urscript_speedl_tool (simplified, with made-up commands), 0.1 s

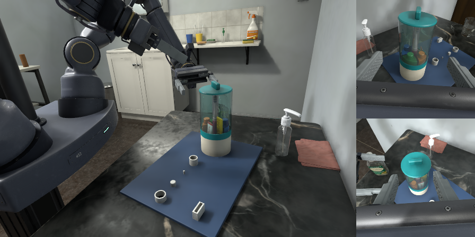R -5 70 532, 78 60 18, 22 0 -98, 58. L 58 195 669, 25 26 -93, -97 0 -26, 110. Base. Camera 365, -3 41 91, 100 8 0

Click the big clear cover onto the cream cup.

halt
